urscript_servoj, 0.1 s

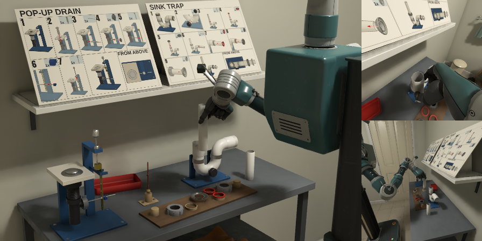R joints 36 24 -43 118 -5 -111 116, 563 -113 267, 53 21 -82, 36 -93 -1, 16, tips 15 25 124, 15 67 126, 7 44 66, -10 42 59, -22 41 53. Torso joints 769. Base. Camera -657 998 757, 74 -61 -29, -64 -77 0
servoj([0.6224, 0.4274, -0.7419, 2.0619, -0.0876, -1.9441, 2.0182])
rq_move(213)
set_thumb([0.015, 0.025, 0.124])
set_index([0.015, 0.067, 0.126])
set_middle([0.007, 0.044, 0.066])
set_ring([-0.010, 0.042, 0.059])
set_little([-0.022, 0.041, 0.053])
set_torso([0.769])
set_base([0.000, 0.000, 0.0000])

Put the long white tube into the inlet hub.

servoj([0.6169, 0.4981, -0.6616, 2.0589, -0.0401, -1.9226, 2.0008])
rq_move(252)
set_thumb([0.015, 0.030, 0.123])
set_index([0.016, 0.061, 0.125])
set_middle([0.007, 0.044, 0.065])
set_little([-0.021, 0.041, 0.053])
set_torso([0.771])
set_base([0.000, 0.000, -0.0003])
